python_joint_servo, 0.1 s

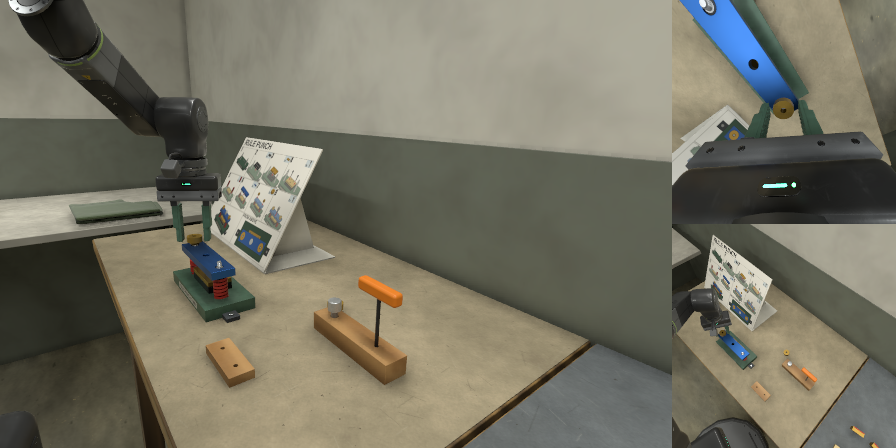R joints -63 43 78 0 59 169, 363 453 103, 0 0 -100, -96 28 0, 40. Torso joints 485. Base. Camera 330 -331 342, 38 88 -28, 92 -39 2
arm.servo_j([-1.101, 0.748, 1.362, -0.001, 1.029, 2.954])
arm.gripper.move(0.040)
torso.move(0.485)
base.move(0.000, 0.000, 0.000)

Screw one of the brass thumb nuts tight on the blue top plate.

arm.servo_j([-1.100, 0.748, 1.363, -0.001, 1.029, 2.896])
